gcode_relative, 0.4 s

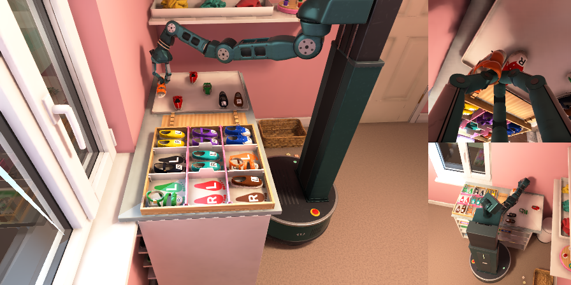R 678 -200 125, -3 18 -98, -99 -14 0, 1, tips 0 -10 152, 5 3 150, -9 5 150. Base. Camera 496 1028 758, -4 -76 -65, -100 5 -1

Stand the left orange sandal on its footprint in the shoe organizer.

G91 G1 X-0.1 Y0.1 Z40.4 A0.0 B0.0 C0.0 S28.7
M100 (index) 0.0 -1.0 1.0
M100 (middle) -1.0 -1.0 0.0
